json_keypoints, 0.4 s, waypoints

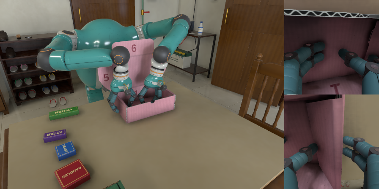R 562 -96 50, -12 3 -99, 2 -100 -3, 44, tips 0 -34 145, 12 28 147, -12 27 146. L 573 22 36, -3 -25 -97, 2 -97 25, 25, tips 0 21 145, 12 -20 146, -12 -21 147. Base. Camera 1234 -332 475, -80 39 -46, 44 90 0
{"right": {"points": [575.6, -99.8, 168.8, 561.0, -64.5, 50.6, 562.5, -128.3, 48.7], "thumb": [0.0, -33.6, 145.5], "index": [11.5, 27.6, 146.9], "middle": [-11.5, 27.1, 146.4]}, "left": {"points": [577.3, 51.8, 152.0, 573.5, 0.5, 41.3, 572.7, 44.0, 30.3], "thumb": [0.0, 21.3, 145.2], "index": [11.5, -20.1, 146.1], "middle": [-11.5, -21.2, 146.6]}, "base": [0.0, 0.0, 0.000]}

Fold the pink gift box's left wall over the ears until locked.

{"right": {"points": [575.2, -103.5, 155.3, 562.4, -70.9, 37.7, 563.6, -122.5, 34.6], "thumb": [0.0, -25.9, 144.4], "index": [11.5, 23.4, 145.7], "middle": [-11.5, 23.3, 145.5]}, "left": {"points": [578.6, 53.6, 140.6, 573.2, -2.8, 31.4, 572.2, 49.3, 17.8], "thumb": [0.0, 21.1, 145.0], "index": [11.5, -35.1, 151.1], "middle": [-11.5, -23.2, 147.8]}, "base": [-0.1, -0.1, 0.000]}
